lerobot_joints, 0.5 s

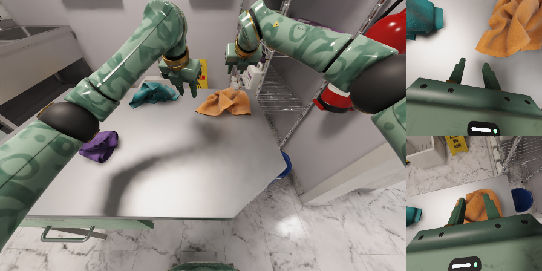R joints 114 17 -87 60 -137 84 22, 780 -132 978, 62 0 -79, -1 -100 0, 39. L joints 95 11 -53 78 105 -131 -100, 654 54 954, 32 -12 -94, -35 -94 0, 38. Torso joints 180. Base. Head 0 48. Camera 219 0 1209, 67 0 -74, 0 -100 0
{"right_j1.pos": 114.2, "right_j2.pos": 17.0, "right_j3.pos": -87.4, "right_j4.pos": 59.7, "right_j5.pos": -136.9, "right_j6.pos": 83.6, "right_j7.pos": 22.3, "right_grip.pos": 35, "left_j1.pos": 95.1, "left_j2.pos": 10.7, "left_j3.pos": -52.9, "left_j4.pos": 77.7, "left_j5.pos": 105.0, "left_j6.pos": -131.4, "left_j7.pos": -99.6, "left_grip.pos": 35, "t1.pos": 179.8, "forward.pos": 0.0, "left.pos": 0.0, "turn_left.pos": 0.0, "pan.pos": -0.1, "tilt.pos": 48.1}

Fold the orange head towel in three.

{"right_j1.pos": 114.2, "right_j2.pos": 17.1, "right_j3.pos": -87.4, "right_j4.pos": 59.9, "right_j5.pos": -137.0, "right_j6.pos": 83.7, "right_j7.pos": 22.4, "right_grip.pos": 35, "left_j1.pos": 95.1, "left_j2.pos": 10.8, "left_j3.pos": -52.9, "left_j4.pos": 77.8, "left_j5.pos": 105.1, "left_j6.pos": -131.5, "left_j7.pos": -99.5, "left_grip.pos": 35, "t1.pos": 179.8, "forward.pos": 25.7, "left.pos": 0.0, "turn_left.pos": 0.0, "pan.pos": -0.2, "tilt.pos": 48.0}
